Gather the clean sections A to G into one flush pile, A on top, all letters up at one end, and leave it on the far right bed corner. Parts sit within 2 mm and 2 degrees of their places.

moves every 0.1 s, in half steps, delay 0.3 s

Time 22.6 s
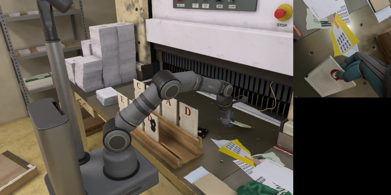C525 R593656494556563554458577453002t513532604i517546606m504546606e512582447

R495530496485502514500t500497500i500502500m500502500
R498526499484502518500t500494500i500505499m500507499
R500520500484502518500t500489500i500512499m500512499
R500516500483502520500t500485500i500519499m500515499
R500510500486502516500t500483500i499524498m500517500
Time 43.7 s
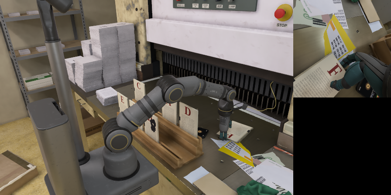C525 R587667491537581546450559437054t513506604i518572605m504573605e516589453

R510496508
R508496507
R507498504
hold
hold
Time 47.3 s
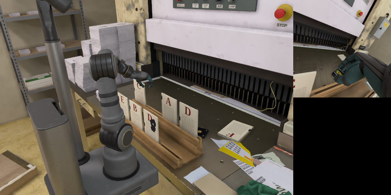C525 R490614530526590534596480481024t513522604i518558605m503558605e460559440

R405522532475446468500
R415522527477450467500
R425522524480456470500
R439518518482462473500
R451516515486470479500e513510538
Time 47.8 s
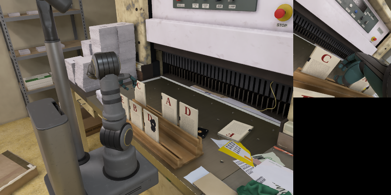C525 R469618537533590529588459524024t513522604i518558605m503558605e461560446

R470510509
R485506506496490492500
R497500501
hold
hold
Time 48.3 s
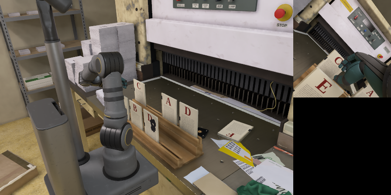C525 R458621540541587528573450547024t513522604i518558605m503558605e463561453

hold
hold
R505500497
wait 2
R504498499
R504498499
hold
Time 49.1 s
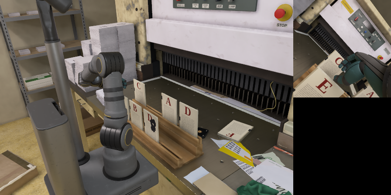C525 R458622540542586528572450548024t513522604i518558605m503558605e463562454

hold
R503518499
R503538499497500501500
R503556499
R503560499t500502500i500498500m500498500
R503552499500500500500t500501500i500499500m500500501
R503542499t500505499i500497499m500499500
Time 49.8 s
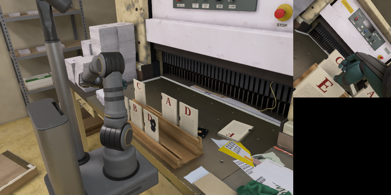C525 R458624540542586528572450548024t513522604i518558605m503558605e464562455

Rt500502500i500497500m500497500
R503512499t500502500i500499500m500498500
Rt500499501m500498500
Rt500500501i500499500
Rt500505499i500497499m500498499
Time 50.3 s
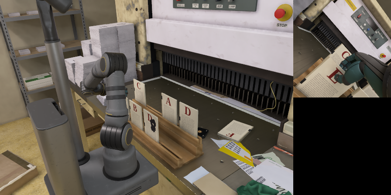C525 R458633540542587527572450548018t513525604i518555605m503556605e465564462

Rt500504500i500497500m500495500
Rt500505500i500497501
Ri500498501m500496501
Rt500504500i500496500m500495500
Rt500504500i500494500m500494500
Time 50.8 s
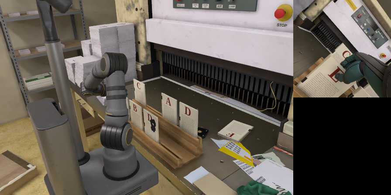C525 R458634540542587527572450548012t513528604i518552605m503552605e465564462

Rt500499500m500496500
Rt500502499i500499499m500499499
Rt501508497i500497498m500499498
Rt501511497i500496498m500498499
Rm500497498
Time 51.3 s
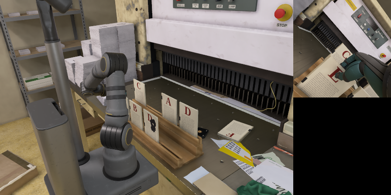C525 R458634540542587527572450548006t513529605i518548606m503547606e465564462

Rt500508498
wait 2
R504492499
R504482499
R504468499
R503456499
R503444499
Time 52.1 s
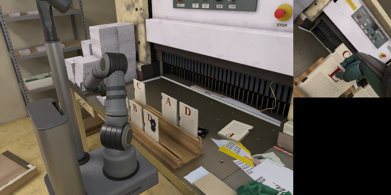C525 R458634540542587527572450548004t513531604i518548605m503548605e465564462

R504436499
R516432501501504504500
R534432501499510508500
R554434490497518516500
R567436476495526522500
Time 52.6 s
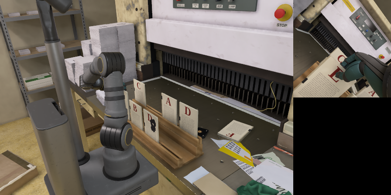C525 R459624540542587527572450548004t513531604i518548605m503548605e464562456

R580440457494536525500t501508497
R587444442492544529500
R594450432491552533500
R597454429494556536500
R602460433498562537500i499495499m500497500
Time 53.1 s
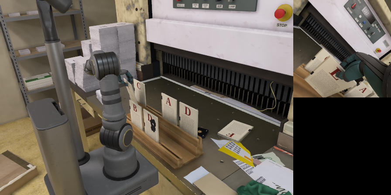C525 R469612536534592519584461537003t513532604i518547605m503547605e461560445

R604466442504564537500
R611474459511566535500
R616480475519566532500
R623486492525566527500
R625494504530566523500
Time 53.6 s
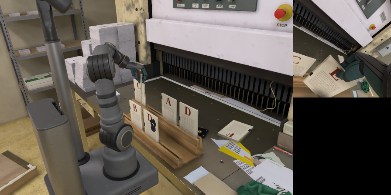C525 R488604523515599507599485501002t513532604i518547606m503547606e458559438

R630502507532566519500
R634510509534568518500
R637518501533568515500
R637526493534568513500
R637536482534568513500
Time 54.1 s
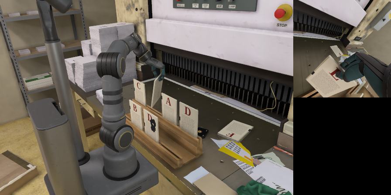C525 R511603523504598521590506457002t513532604i518547606m503546606e465560445

R636544471534568513500
R634550464534568513500
R634554458534568513500
R631556453534568513500
R629560448534568513500
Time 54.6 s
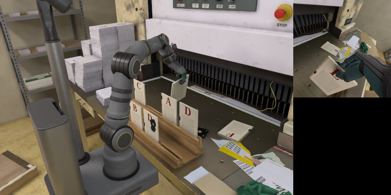C525 R537609522508591540560528425002t513532604i518547606m503546606e477563452

R625562442534568513500
R621562441536566512500
R616560442536566512500
R610560442539566511500
R601558443539566511500
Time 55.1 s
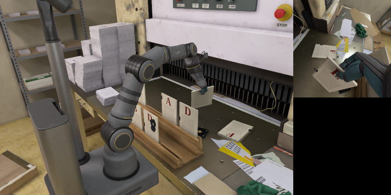C525 R563620513522582553518550415002t513532604i518547606m503546606e489567454

R594556445540564511500
R584550450539562509500e550530477
R574544455540558507500
R559536463534552505500
R546528469530544504500
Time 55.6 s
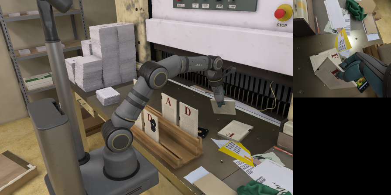C525 R584631502541570559479570432002t513532604i518547606m503546606e501574453

R530518480520530502500
hold
R506502496504506499500
hold
R501498498
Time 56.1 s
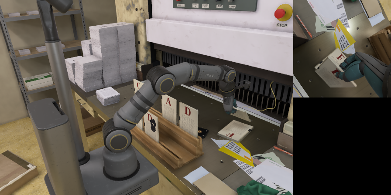C525 R595637496557559557458580458002t513532604i518547606m503546606e507578449

hold
hold
Rt500507498i500495498
R498500499
R497500501
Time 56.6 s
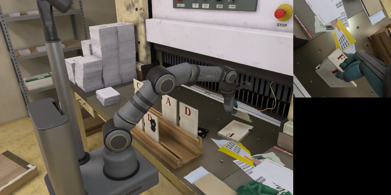C525 R596638495558559557458581459002t513532604i518547606m503546606e507578449

hold
hold
hold
hold
R501508503498502499500
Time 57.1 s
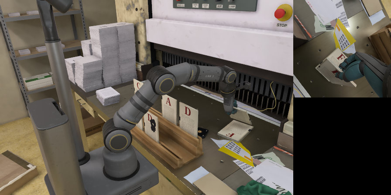C525 R595638496558559557458581459003t512531605i518546605m503546606e507578449

R503518505496504499500
R504524508497506497500
R504524506
R503518503499504497500
R502516501
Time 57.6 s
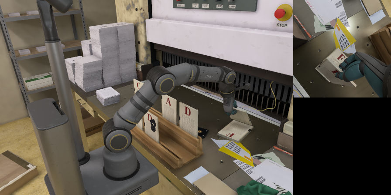C525 R595639496559559555458581458003t512531605i518546605m503546606e507578449

R497516497
R490518491499502502500
R484526484496502505500
R480532479496502507500
R478538478496500507500
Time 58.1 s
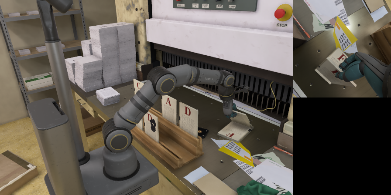C525 R596643497560559554458581458003t512531605i518546605m503546606e508579450

R476542477496500507500
R478546478496500507500
R480548479496500507500t501506498i499498499
R485546482495500509500t500502500i500499500m500499500
R486544485492502512500t500499500i500500499m500500499
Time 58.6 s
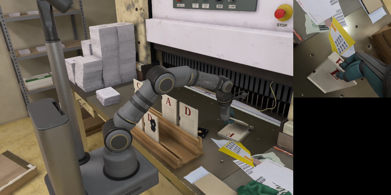C525 R592650493558563552455578457002t512531604i518546605m503546606e507578449

R489540488489502513500t500498500i500500499m500501499
R492534491489502515500t500497500i500501500m500502500
R496530494486500516500t500497500i500502500m500502500
R499526497485500518500t500494500i500505500m500506500
R500522500484498518500t500490500i500512500m500511500
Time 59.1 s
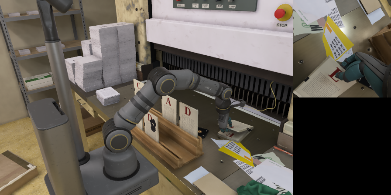C525 R589659489554569548449572453006t512530604i518548605m503548606e508579450

R502518501484498518500t501486500i500519499m500515499
R502514501486498516500t501483500i500524498m501516499
R502512501489498513500t500486500i499521498m501514500
R502510501492498510500t500491500i500507500m501510500
R500510500494498506500i500498502m500506500
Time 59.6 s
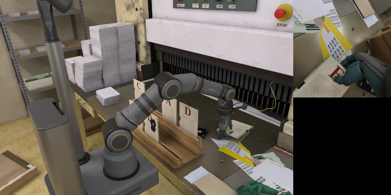C525 R588664489545579541442561446033t513517605i518564605m503562605e513585454

R500510500496498505500i500494502
R500508500i500496501
R500506500499498502500i500498500m500499500
R501502498500498500500m500498500
R501498498m500498500
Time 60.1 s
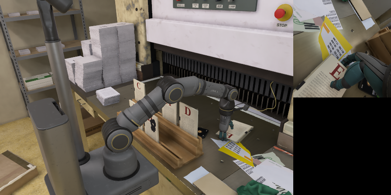C525 R588667489540584537439554443056t513506605i518574606m504575605e516591456

R501496498501498498500
R499496497
R496496494503498497500
R490496491506500496500
R485496487506500494500
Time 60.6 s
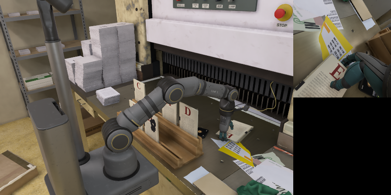C525 R588667489539584538439554442055t513506605i518573606m504573605e516591456

R487498489
R492498493503500497500
hold
hold
hold
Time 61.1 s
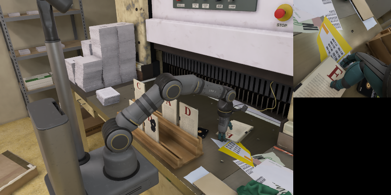C525 R586667487542582540441558443055t513506605i518573606m504573605e514587454

R498492506500490500500
R496488513501482498500e498496493
R497486516501478498500
R500492513501480498500
R504496512500486500500
R509498511
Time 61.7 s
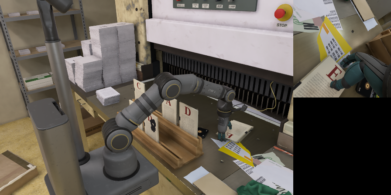C525 R586666488541581542444559442055t513506605i518573606m504573605e513586453

R511500512
R511498512
R511500512
R510500509
R510500509
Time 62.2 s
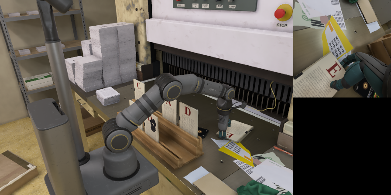C525 R586665490537581546450559437055t513506605i518573606m504573605e514587453

R508500507
R506500506
R505498504
R503498503
hold
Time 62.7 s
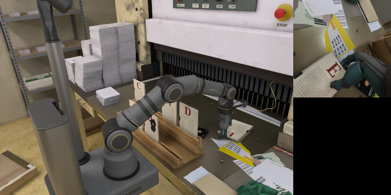C525 R588665493537581546450559437055t513506605i518573606m504573605e515589455

hold
hold
R497496497
R494490494500498500500
R487476489494492498500
R482462490489486494500t500502500i500498500m500497500
